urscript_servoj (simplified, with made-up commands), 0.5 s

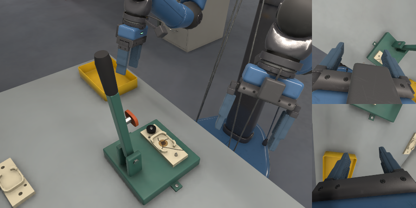R joints -9 20 108 -3 -111 76, 572 -145 193, 29 0 -96, 88 38 27, 70. L joints 4 22 111 0 -107 20, 604 254 240, 44 4 -90, 38 -91 15, 94. Torso joints 707. Base. Camera 951 354 590, -53 -53 -66, -71 71 1
right: servoj([-0.1626, 0.3465, 1.8782, -0.0491, -1.9326, 1.3192])
right: rq_move(65)
left: servoj([0.0698, 0.3871, 1.9425, -0.0078, -1.8729, 0.3538])
left: rq_move(0)
set_torso([0.707])
set_base([0.000, 0.000, 0.0000])

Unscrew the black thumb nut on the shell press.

right: servoj([-0.3171, 0.5166, 1.4411, -0.0301, -1.8598, 1.9889])
right: rq_move(135)
left: servoj([0.0703, 0.3872, 1.9416, -0.0070, -1.8723, 0.3536])
